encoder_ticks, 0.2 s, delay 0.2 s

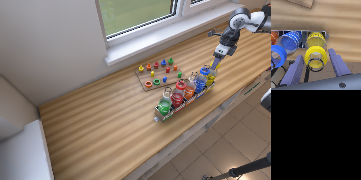R joints 95 95 -85 129 -83 91 -166, 559 -185 192, 1 0 -100, 35 -94 0, 53. Torso joints 690. Base. Camera 248 426 661, 59 -28 -76, -47 -88 -4
3133,3127,1086,3521,1105,3080,159,53,690,0,0,2048

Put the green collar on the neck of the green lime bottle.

3132,3139,1109,3516,1129,3091,158,53,690,0,0,2048
